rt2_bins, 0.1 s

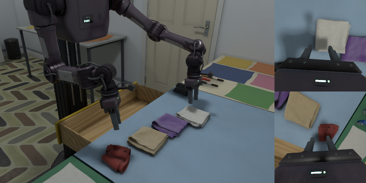R 481 -219 912, 25 0 -97, 54 -83 14, 42. L 594 263 858, 15 -8 -99, -2 -100 8, 57. Base. Camera 984 -766 1425, -53 72 -45, 80 60 2

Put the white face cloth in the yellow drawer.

0 128 128 128 128 128 128 158 138 129 125 127 129 128 124 128 128 128
